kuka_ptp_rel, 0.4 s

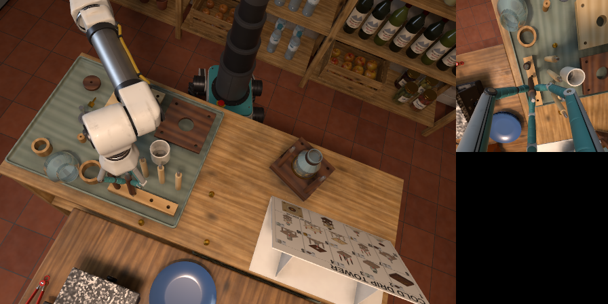R joints 78 44 -83 73 82 -86 -88, 677 -371 180, 0 0 -100, -44 90 0, 14, tips 0 -13 199, 12 6 200, -12 6 200. Torso joints 450. Base. Camera 952 -238 1037, -39 14 -91, 1 99 15

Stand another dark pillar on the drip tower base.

PTP_REL {A1 0.93, A2 0.29, A3 0.22, A4 0.47, A5 0.43, A6 -1.07, A7 0.13}
GRIP(0.0)
